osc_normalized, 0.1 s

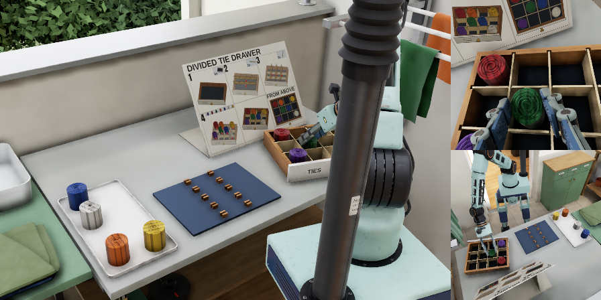R 603 -208 78, 64 13 -76, 21 -98 0, 45. Base. Camera -555 484 816, 81 -29 -51, -33 -94 1

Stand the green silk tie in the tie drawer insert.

[0.001, 0.001, -0.005, 0.011, 0.004, 0.015, 0.01, 0.000, 0.000, 0.000]
